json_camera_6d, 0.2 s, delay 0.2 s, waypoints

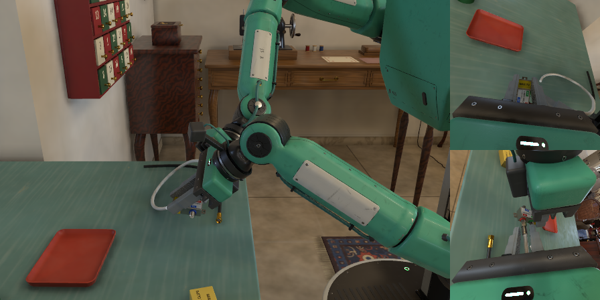R -49 82 806, -51 75 -43, -63 -66 -41, 19. L -88 92 764, -73 53 42, 5 -58 81, 24. Camera 453, 0 -92 -38
{"right": {"position": [-0.049, 0.082, 0.806], "rotation": [0.587, -0.061, -0.808, -0.630, -0.661, -0.407], "gripper": 0.019}, "left": {"position": [-0.088, 0.092, 0.764], "rotation": [-0.677, -0.621, -0.396, 0.054, -0.578, 0.814], "gripper": 0.024}}

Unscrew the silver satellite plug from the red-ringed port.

{"right": {"position": [-0.046, 0.079, 0.804], "rotation": [0.342, -0.248, -0.906, -0.882, -0.416, -0.219], "gripper": 0.019}, "left": {"position": [-0.087, 0.092, 0.763], "rotation": [-0.679, -0.625, -0.384, 0.060, -0.569, 0.820], "gripper": 0.000}}
